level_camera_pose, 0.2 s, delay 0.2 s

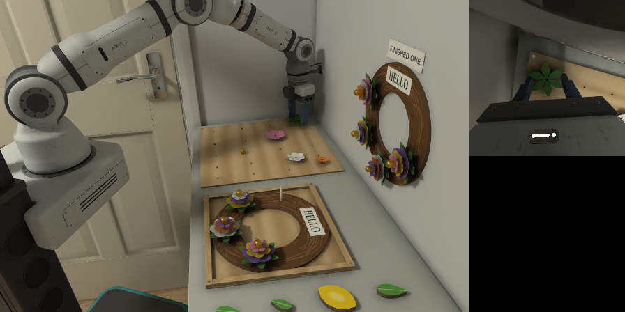R 173 480 1067, 1 100 0, 44 0 -90, 58. Base. Camera 499, -4 50 87, 100 8 0
R543620517501600500544500410058 B500500500

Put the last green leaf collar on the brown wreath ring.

R543617517501600500544500410055
